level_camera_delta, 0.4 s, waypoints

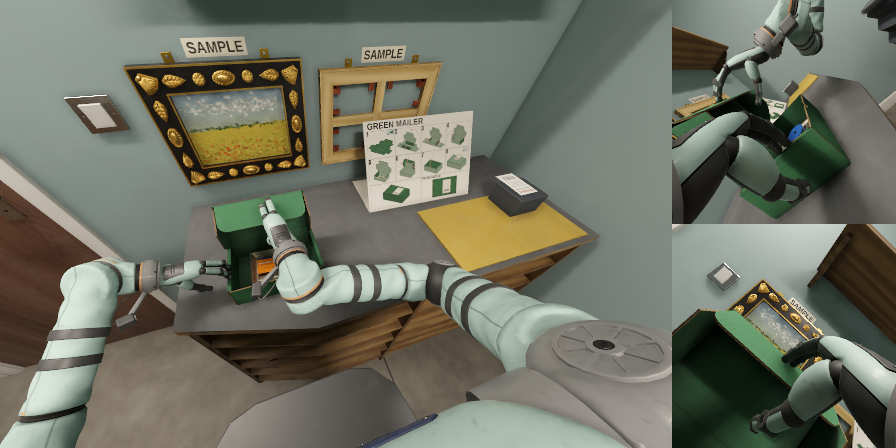R -148 390 357, -37 61 70, -23 -79 57, 73, tips 13 0 104, 19 83 105, 5 88 104. L -276 498 265, 41 89 21, -81 46 -38, 45, tips 13 -11 105, 18 -68 105, 3 -69 105. Base. Head -18 44. Camera 569, 1 74 68, 100 -2 0

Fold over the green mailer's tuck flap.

R499507505492500497486t500500500i498489501m498482501 L499515501496500503485t500500500i500500500m502525495 B500500500
